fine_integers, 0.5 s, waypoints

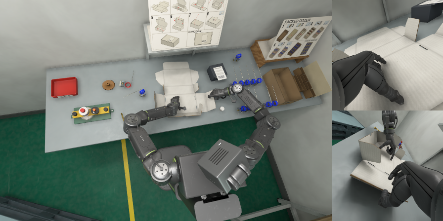R 494 -272 61, -4 18 -98, 24 96 17, 18, tips 14 18 88, 14 61 91, 5 36 63, -8 34 56, -18 33 50. L 508 -26 11, -4 -41 -91, -99 10 -1, 63, tips 13 13 102, 13 -88 104, 6 -37 62, -9 -34 56, -18 -33 50. Base. Camera 142 246 1133, 27 -14 -95, -16 -98 9
49402,-27165,6141,-3704,-30466,-2747,1791,1405,1804,8849,1388,6061,9142,513,3649,6293,-825,3384,5590,-1811,3275,4972,50833,-2569,1085,18750,-20832,4101,6276,1304,1281,10231,1287,-8831,10367,556,-3680,6182,-858,-3359,5555,-1807,-3251,4966,0,0,0

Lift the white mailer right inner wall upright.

49382,-24579,4495,-3725,-30391,-2052,1285,1546,2226,9004,1390,6066,9138,513,3668,6332,-828,3391,5620,-1774,3260,4925,50727,-2570,27,18773,-20803,4039,4747,1094,-33,10535,1178,-7552,10657,557,-3679,6107,-865,-3409,5523,-1783,-3242,4962,0,15,7
